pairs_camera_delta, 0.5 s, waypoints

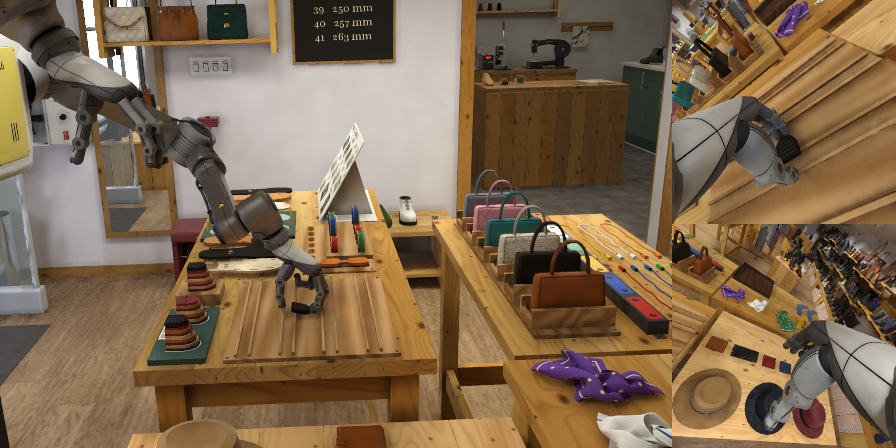R -306 -96 975, 2 96 29, 98 4 -22, 104, tips 9 -10 133, 25 112 135, 7 113 135, -11 113 131. L -86 182 1572, -12 95 28, -99 -9 -9, 55, tips 13 -15 134, 26 -86 136, 7 -86 136, -11 -43 71. Base. Camera 1521, -3 -96 -29

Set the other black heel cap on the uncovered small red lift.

R: position x=-1 y=-1 z=+0 | L: position x=-18 y=+1 z=+0 rotation rx=+0.3 ry=+2.3 rz=-7.7 grip=-1 thumb thumb_x=+0 thumb_y=+0 thumb_z=+0 middle middle_x=+0 middle_y=+0 middle_z=+0 ring ring_x=+0 ring_y=+0 ring_z=+0 | base forward=+0 left=+0 turn_left=+0.0
